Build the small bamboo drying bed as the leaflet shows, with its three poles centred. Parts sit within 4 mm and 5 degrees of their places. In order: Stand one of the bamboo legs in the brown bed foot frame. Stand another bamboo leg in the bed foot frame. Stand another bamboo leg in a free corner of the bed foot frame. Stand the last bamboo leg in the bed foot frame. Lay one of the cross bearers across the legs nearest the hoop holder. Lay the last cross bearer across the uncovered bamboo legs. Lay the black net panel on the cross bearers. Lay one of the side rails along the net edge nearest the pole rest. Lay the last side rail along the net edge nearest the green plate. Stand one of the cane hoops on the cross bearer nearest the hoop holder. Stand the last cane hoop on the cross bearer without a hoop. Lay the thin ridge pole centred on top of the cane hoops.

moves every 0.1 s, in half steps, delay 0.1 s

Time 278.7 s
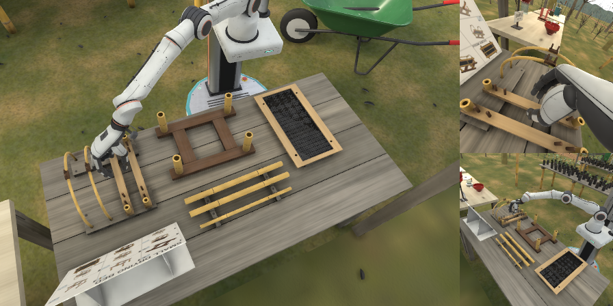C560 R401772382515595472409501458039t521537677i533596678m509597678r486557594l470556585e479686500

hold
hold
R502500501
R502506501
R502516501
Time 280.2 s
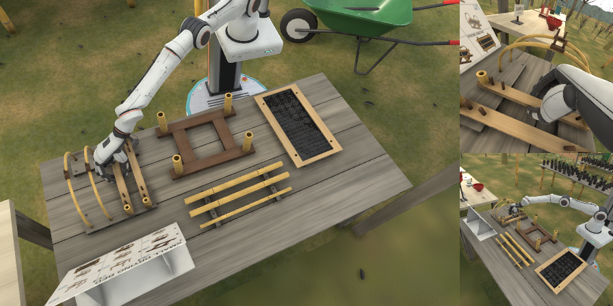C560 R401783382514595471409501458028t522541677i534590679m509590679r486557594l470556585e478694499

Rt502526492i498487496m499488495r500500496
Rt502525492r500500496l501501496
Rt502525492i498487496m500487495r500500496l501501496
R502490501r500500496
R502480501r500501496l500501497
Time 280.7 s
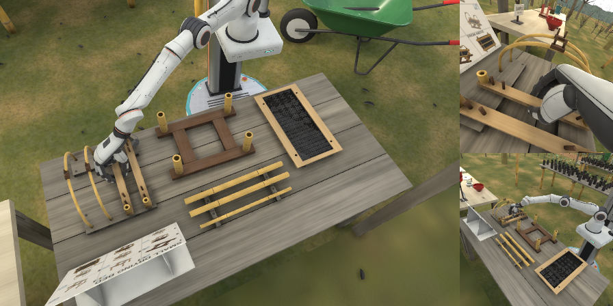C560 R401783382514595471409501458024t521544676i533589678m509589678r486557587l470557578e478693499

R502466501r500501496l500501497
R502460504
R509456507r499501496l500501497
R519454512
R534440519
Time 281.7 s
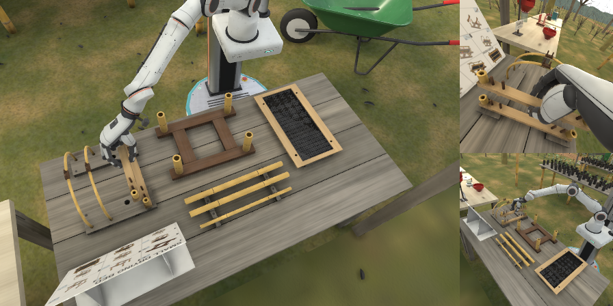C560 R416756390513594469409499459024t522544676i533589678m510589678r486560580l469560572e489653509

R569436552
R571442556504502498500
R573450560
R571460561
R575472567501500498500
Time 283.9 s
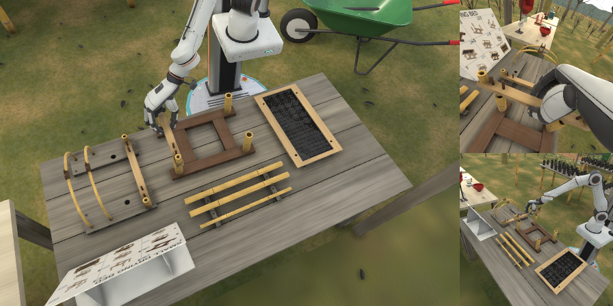C560 R451745419513595470408500462024t522544676i533589678m510589678r486560580l469560572e510625531

R500508503
R500508503
R500508503
R502508501
R502508501
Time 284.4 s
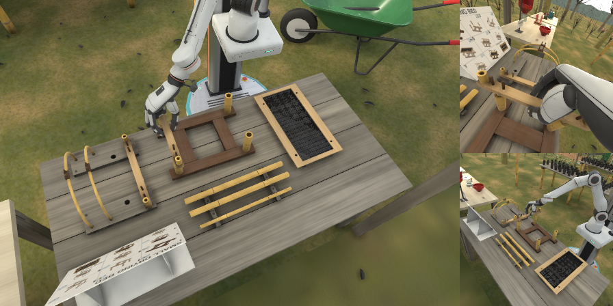C560 R451749419513595470408500462024t522544676i533589678m510589678r486560580l469560572e509626529

R502508501
R500508503
R500508503
R500508503
R502508501
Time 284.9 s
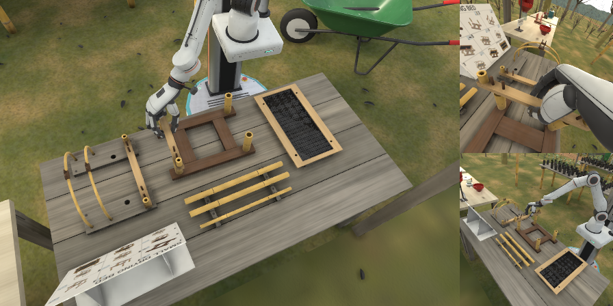C560 R451752419513595470408500462024t522544676i533589678m510589678r486560580l469560572e508627528

R502508501
R502508501
R500506503
R500504503
R500496503
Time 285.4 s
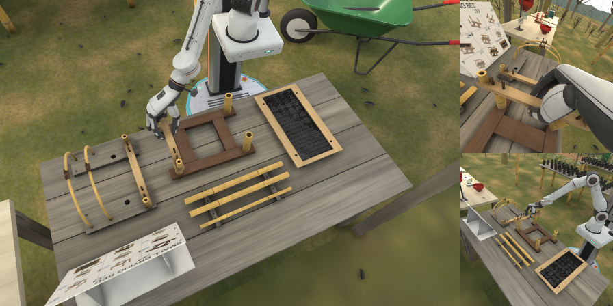C560 R451754419513594470408500462024t522544676i533589678m510589678r486560580l469560572e508628527

hold
R502498501
hold
hold
hold
R499496502t501513497i499493499m499494498
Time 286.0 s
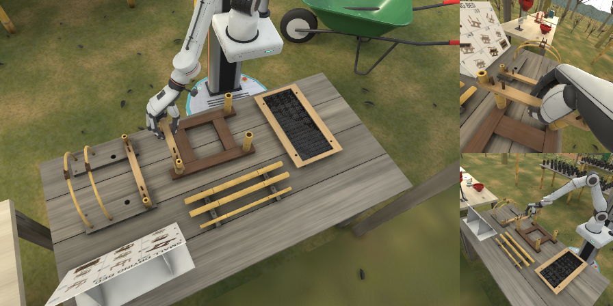C560 R451754419513595470408500462024t522544676i533589678m510589678r486560580l469560572e508628527

Rt501500500i500499500m500499500
Rt500499500i500501500m500501500
R502496501t500499500i500502500m500502500
Rt500499500i500502500m500502500
Rt500498500i500503500m500503500
Rt500495500i500505500m500505500r500500504l501497503
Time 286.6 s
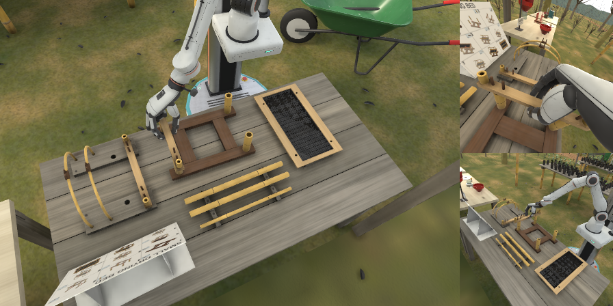C560 R451753419513595470408500462031t522540677i534592678m509592678r486560580l469560572e508628527

Rt500496500r500498505l500498504
Rr500496506l501497508
R500490503r500498508l500499505
R500478503
R500462500r500501505l501500502
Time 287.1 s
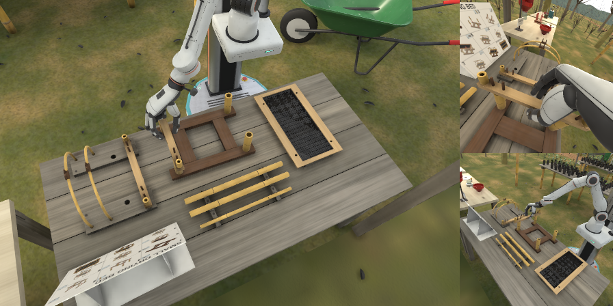C560 R451752419513595470407500462039t522536677i534596678m509596678r486557590l469556580e508627528

R498452499r500500503l501500502
R492456494r500500503l501500502
R484466488l500500503
R470478474
R454490461
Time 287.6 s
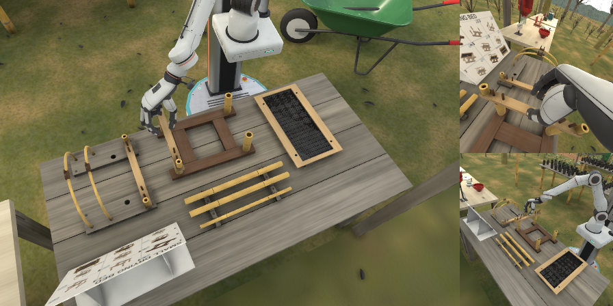C560 R447742416512595470408500462039t522536677i534596678m509596678r486557594l470556584e508626529

R440508447500498500500
R432528441
R429544439499498502500
R431554443499498502500
R434564448499498502500
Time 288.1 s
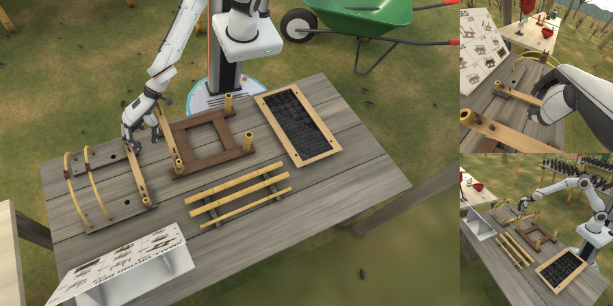C560 R429751400514595472409502460039t522536677i534596678m509596678r486557594l469556584e496642514

R443570453496498502500
R454572464
R467568477498500503500
R480554487498500503500
R491536495
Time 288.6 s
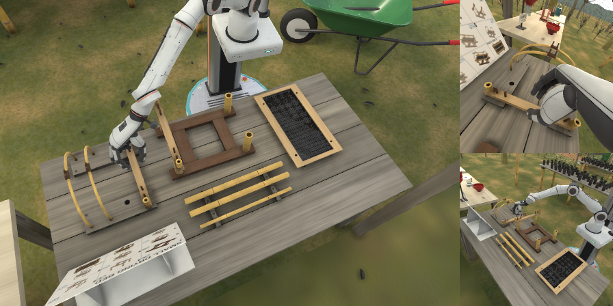C560 R418770391515595472409502458039t522536677i534596678m509597678r486557594l469556584e487662504

R497520500
hold
hold
R500508503
R502518501
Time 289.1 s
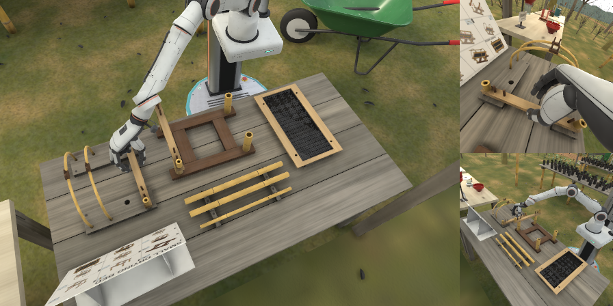C560 R418774390514595471409501458039t522536677i534596678m509597678r486557594l469556584e486664504

R500528500
R500530500t500501500i500498500m500499500
R500530503t500502500m500498500
R500526503t500503500i500496500m500496500
R500518503t500505500i500493500m500494500
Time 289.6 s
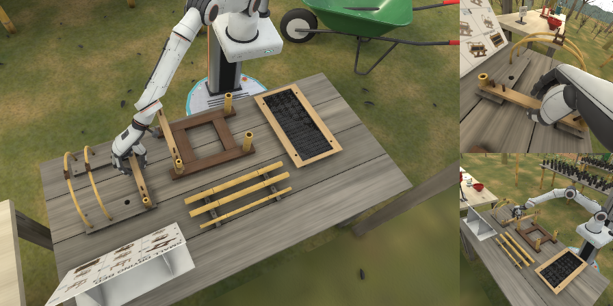C560 R418782390514595471409501458035t522538677i534594679m509594678r486557594l469556584e485669502

R500512503t500505500m500494500
Rt500505500i500493500m500494500
Rt499501499i500497499m500499499
Rt500510497i499494498m499495498r500500498l501500499
Rt501521494i498490496m499492496r500500496l501500496
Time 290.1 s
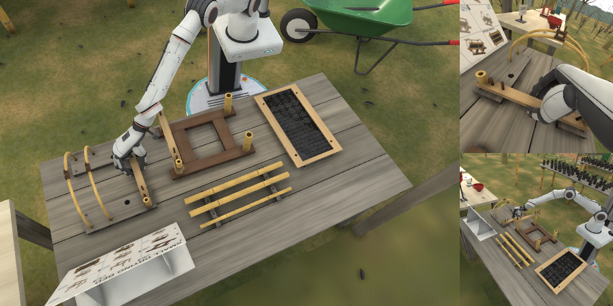C560 R418784390514595471409501458027t522541677i534588678m509589678r486557593l470556584e485670501

Rt502527492i498487496m499488495r500500496
R502496501r500500496l501501496
Rt503526492i498486496r500500496l501501496
R502488501r500500496
R502480501m499488495r499501496l500501497
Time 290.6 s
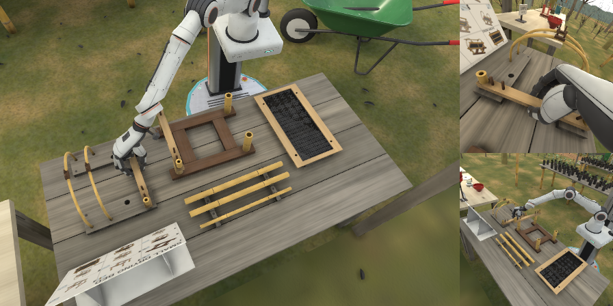C560 R418783390514595471409501458024t521543676i534588678m509589678r487557587l470557578e485670501

R500466503r499501496l500501497
R502456504
R503432505r500501496l500501497
R508410506
R515396510
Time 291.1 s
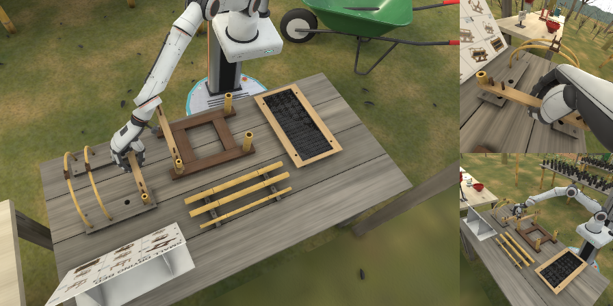C560 R419766391514594470409500458024t521543676i534588678m508588678r486558581l469559573e487661505

R528396517i498486495r499502499l500501499
R538402523
R549404528
R558414536501500498500r500502499
R567426541501502498500
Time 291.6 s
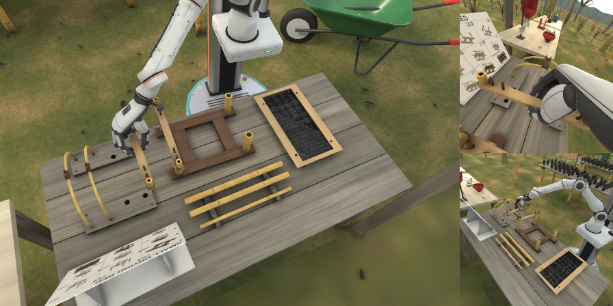C560 R429743397513594470409500459024t521543676i534588678m508588678r485560580l469560572e497641516

R575436544
R580444548
R586452553
R589462552
R593470553
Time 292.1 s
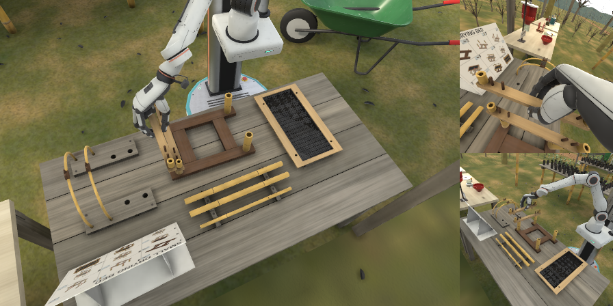C560 R453728410513594469409499460024t521543676i534588678m508588678r486561579l469560572e511625531

R593478556
R593484556504500498500
R595490554
R595496554501500498500
R595500557501500498500
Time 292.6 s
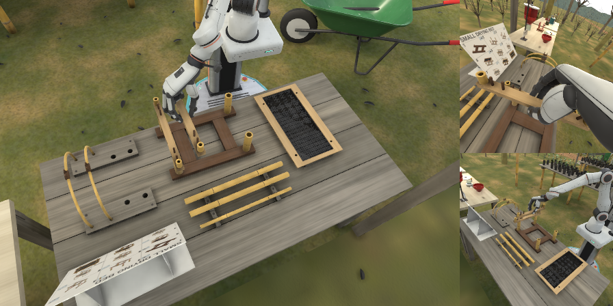C560 R476725423512595470408499460024t521543676i534588678m508588678r486561579l469560572e523616548

R593506556
R595510554502500497500
R595516554
R592520555
R590528553
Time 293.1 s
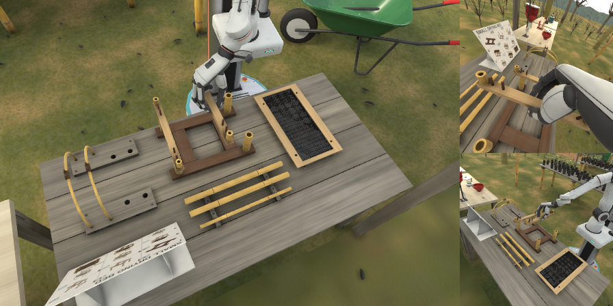C560 R502727438512595470408499461024t521543676i534588678m508588678r486561579l469560572e529613562

R589534552
R584542549502500497500
R578550546
R555548533
R532542520
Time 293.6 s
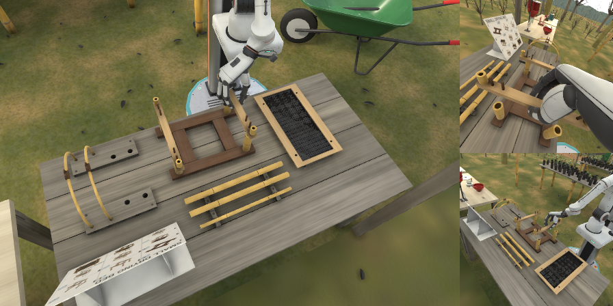C560 R523739450512595470407499462024t521543676i534588678m508588678r486561579l469560572e531613564

R514528508
R505518504
hold
hold
hold
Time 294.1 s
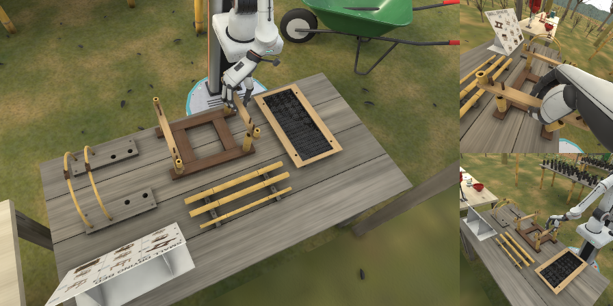C560 R525743451513595471408501461024t521543676i534588678m508588678r486561579l469560572e532613561

hold
hold
R498500499
hold
hold
R499498502
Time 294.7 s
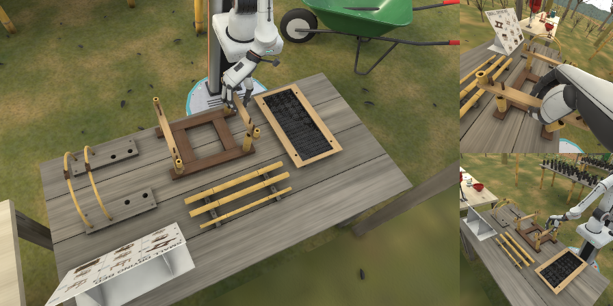C560 R524743451513595471408501461024t521543676i534588678m508588678r486561579l469560572e532613561

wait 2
R499502502
R499508502
R499510502500502500500
R499510502t504526492i497485495m500489496
R499510502
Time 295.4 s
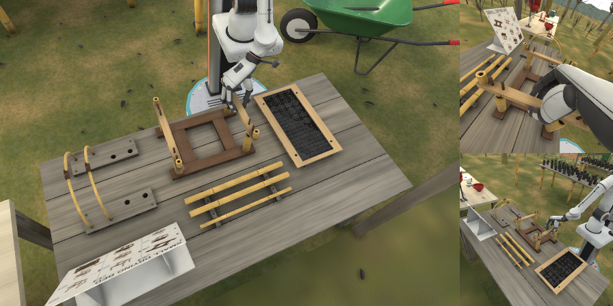C560 R524746451513595471407501462024t521542676i534588678m509588678r486561579l469560572e532614559

R499510502
R497508500
R499510502
R499510502
R500510500
